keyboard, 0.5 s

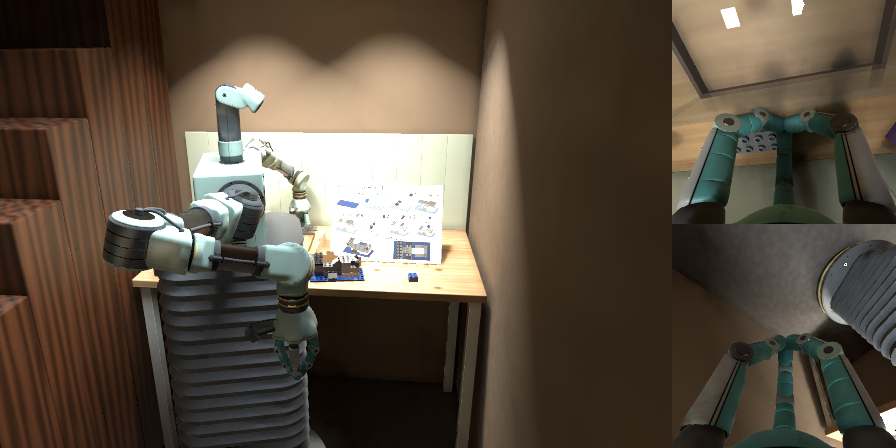R -85 640 882, 1 100 -1, -1 1 100, 0, tips 0 -6 146, 7 6 146, -6 6 147. L -164 808 2135, 0 100 -3, -97 0 -25, 0, tips 0 8 133, 6 -3 134, -6 -3 134. Base. Camera 810, 0 34 94, 100 1 0

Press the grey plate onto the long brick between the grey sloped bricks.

L> d31 r1 s9 k2
